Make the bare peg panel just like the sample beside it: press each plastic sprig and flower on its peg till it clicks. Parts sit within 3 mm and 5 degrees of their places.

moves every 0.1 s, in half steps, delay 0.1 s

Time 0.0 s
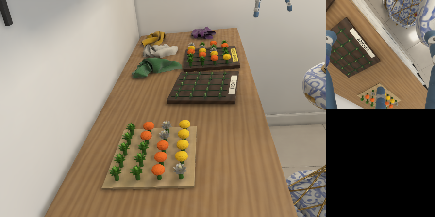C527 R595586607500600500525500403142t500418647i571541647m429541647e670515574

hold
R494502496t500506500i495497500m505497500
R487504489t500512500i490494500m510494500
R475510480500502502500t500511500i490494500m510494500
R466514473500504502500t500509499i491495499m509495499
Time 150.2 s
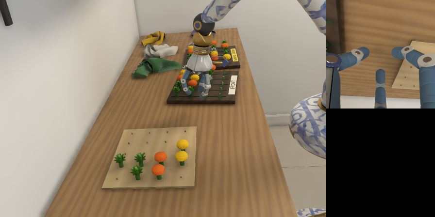C527 R516641542483599500453492412042t500471647i525515647m475514646e582530511

R472504392
R472504394498496500500
R472504392e492504449
R470504392500496502500
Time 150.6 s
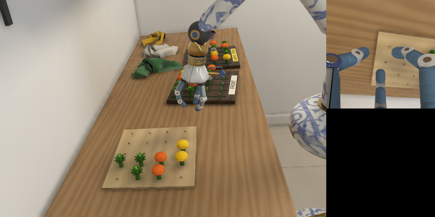C527 R510642522483599499455491411042t500471647i525515647m475514646e581530501

R470506392
R472508394
R473512398
R477514408498498502500
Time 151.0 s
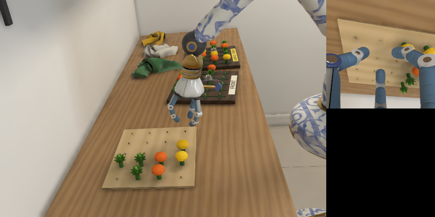C527 R504644499483599499456491411042t500471647i525515647m475514646e579532490

R481518430
R489520457
R495518480500500500500
R499508492
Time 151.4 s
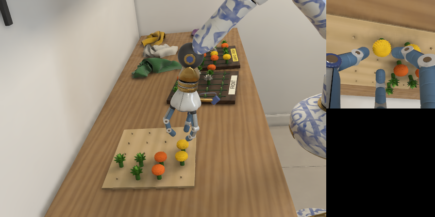C527 R501648489482598499456491411042t500471647i525515647m475514646e576535486

hold
hold
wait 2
R498510502
R498520504
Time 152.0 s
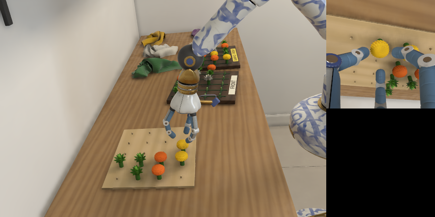C527 R501648489482598498456491411042t500471647i525515647m475514646e575536486

R498528504
R498530502
R500526500
R500518500
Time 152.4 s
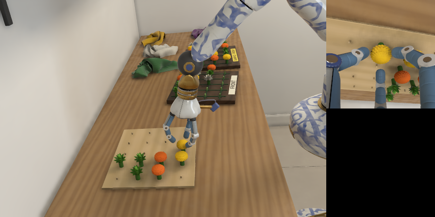C527 R501654489483598498456491411042t500471647i525515647m475514646e572538486

hold
R500502500
hold
Rt500505500i496497500m503498501
hold
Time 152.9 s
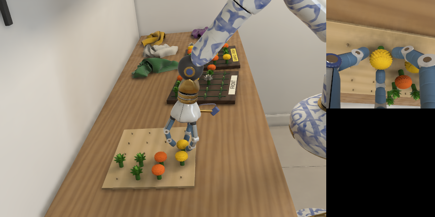C527 R501656489482598498456491411042t500471647i525515647m475514646e572539486

Rt500505500i496498500m504498500
Rt500505500i495498500m505497500
Rt500502499i497499499m503499499
Rt500505498i493496497m507496497
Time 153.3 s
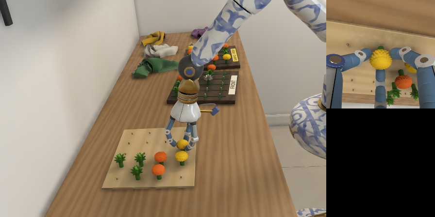C527 R501656489482598498456491411034t500476647i522513647m477513647e572539486

Rt500508497i490493495m511494495
Rt500509497i489493495m512493495
R500494500
R500484500m511494495
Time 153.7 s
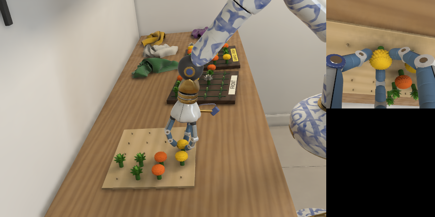C527 R501656489482598498456491411032t500476647i521512646m478512647e572539486

R502472500
R502462502e518484495
R505452516e524478502
R511444543
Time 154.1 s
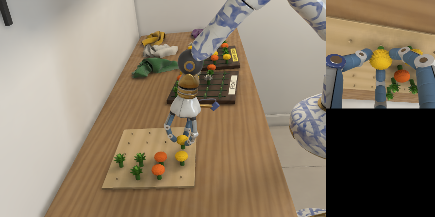C527 R501648490482598498456491411032t500476647i521512646m479512646e576535486

R519448574
R525462592500502500500
R529478602
R530486608500502500500
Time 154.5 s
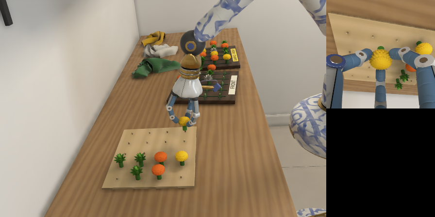C527 R506640508482598498456490411032t500476647i521512646m479512646e582529495

R530490610500504500500
R530490608
R530492608500504498500
R530494608500504500500e503502538
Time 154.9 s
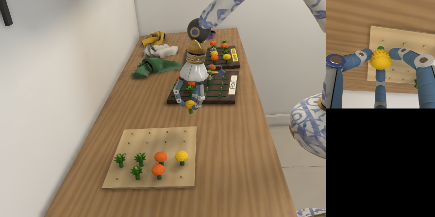C527 R512638528482598498454490412032t500476647i521512646m479512646e584528505

R530496608500504500500
R528496608502504500500
R528498610502504500500
R530500608500504500500
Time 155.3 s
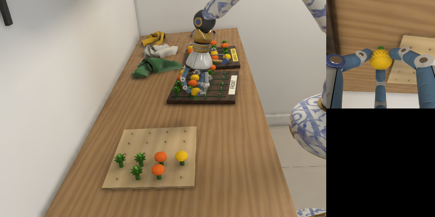C527 R518637551481598499451490413032t500476647i521512646m479512646e584529514

R530500608500504500500
R530502608
R530506608502502500500
R530508608502504502500
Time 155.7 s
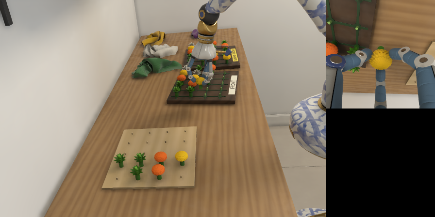C527 R525638574482598499450490414032t500476647i521512646m479512646e584533526

R529514600
R524526586e488534549
R518534561
R508534533
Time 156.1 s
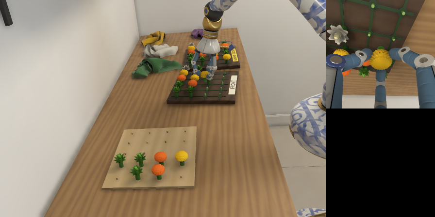C527 R530642594481598499448489415032t500476647i521512646m479512646e582540537

R503524514
hold
R500502500
hold
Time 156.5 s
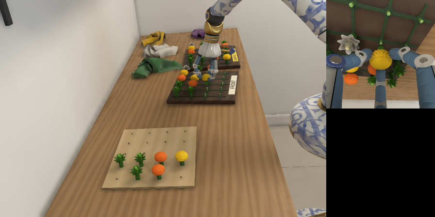C527 R531646597481598500448490415032t500476647i521512646m479512646e581542539

hold
R502506498
R504514498500500498500
R504518498
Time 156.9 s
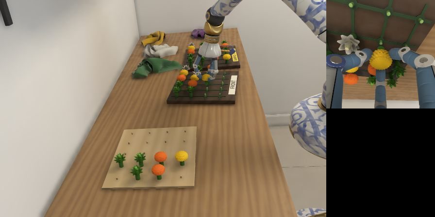C527 R531647597481598500448490415032t500476647i521512646m479512646e581542539

R500516500
R500514500t500509496m510494496
R500514500
hold
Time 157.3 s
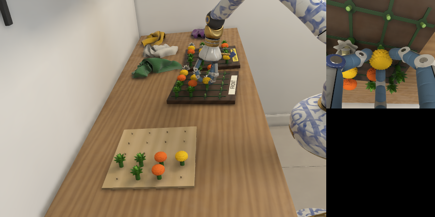C527 R532650597482598500448490415032t500476646i521512646m479512646e580544540

hold
hold
R500516500t500513494i483490491m516490492
R500528500t500518491i477486486m522487488
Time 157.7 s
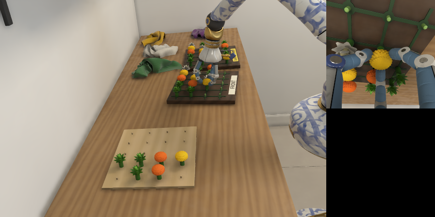C527 R531651597482598500448490415032t500477646i521512646m479512646e580544541

R500526500t500519491i477486486m523486487
R500520498t500518492
R500504498i478486488m524486487
R500492498
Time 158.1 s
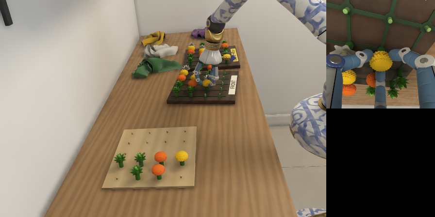C527 R532653597481598500448490415031t500478645i519512645m478512646e580545541

R500490498
hold
R502492498
hold
Rt500514494i482490491m519490491
Rt500505498i494497497m507497497
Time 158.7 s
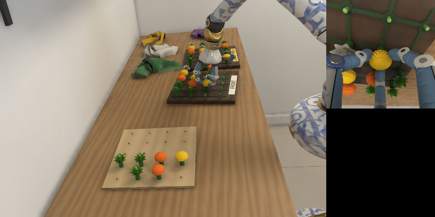C527 R531653597482598500448490415032t500476646i520512646m478512646e580544541

Rt500499500i501500500m500501500
Rt500499500i501501500m499501500
Rt500499500i501501500m499501500
Rt500498500i502501500m498501500
Rt500497500
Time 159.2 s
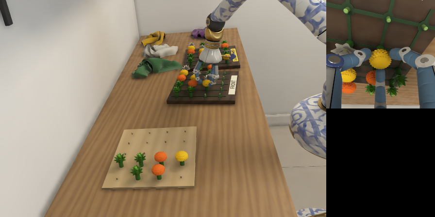C527 R532652596482598500448490415040t500472646i523514646m475514647e580544540

hold
Ri502501500
Rt500499500i502501500m500501500
R500496500
R498482498t500499500
R497468492
R487462465
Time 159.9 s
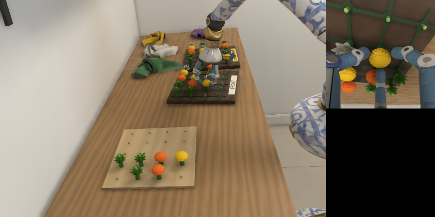C527 R531648596481598500448490415042t500471646i525514646m475514647e581542539

R475464434i501500500
R465474407
R459484397500498500500e493474437
R458492393e491480437
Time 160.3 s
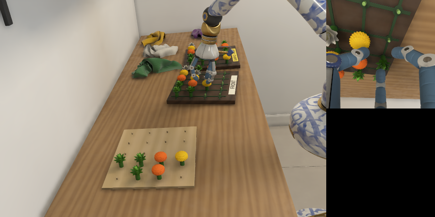C527 R524643579481598500449491415042t500471646i526514646m475514647e581536528

R458494393498496500500e494484443
R460496393
R460496393500496498500
R458496393
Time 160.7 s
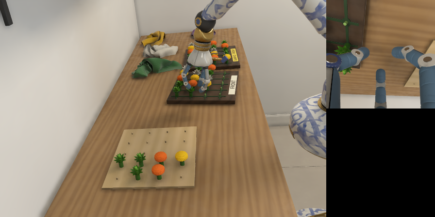C527 R517642559481598500450490414042t500471646i526514646m475514647e580533516

R458496393498496500500
R458498393
R458500393500496500500
R458502393
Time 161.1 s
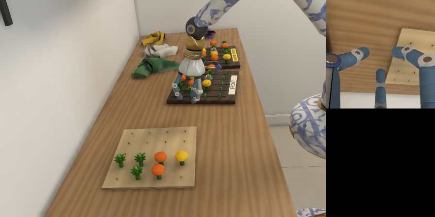C527 R506641533482598499453491412042t500471646i526514646m475514647e578532505

R460504393500496500500e484512447
R460504393e484514447
R458504393498496500500e482518449
R458504393
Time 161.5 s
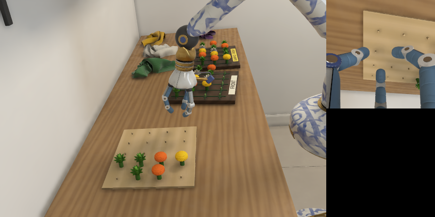C527 R499642513482598499454491412042t500471646i526514646m475514647e574535494

R460506393500498500500
R460508393
R460510395500498502500
R463512403
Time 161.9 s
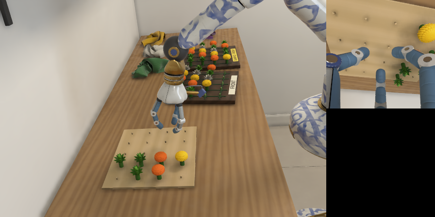C527 R489644488483598499456491411042t500471646i526514646m475514647e570541483

R468516417
R478520442498498500500
R486522469
R495514488
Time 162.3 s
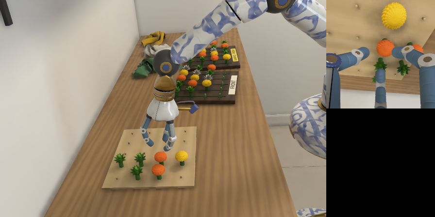C527 R484647475483599498456491410042t500471646i526514646m475514647e566548478

R500504496500500502500
hold
hold
hold
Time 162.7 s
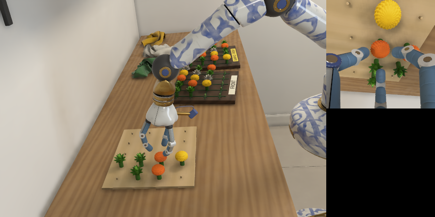C527 R483649474482598498457491410042t500471646i526514646m475514647e566548477

hold
hold
R500500502
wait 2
R500498500
hold
R500504500
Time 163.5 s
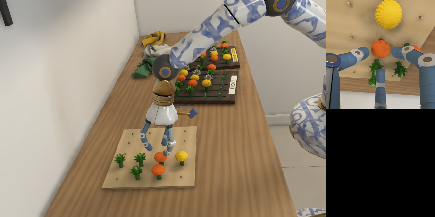C527 R483649475482598498457491410042t500471646i526514646m475514647e566548478

R500514500
R500522500
R500528500
R500528500
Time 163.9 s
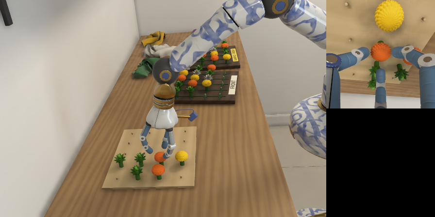C527 R483654475482598498457491410042t500471646i526514646m475514647e565550477

R500520500
R500510500
R500504500
hold
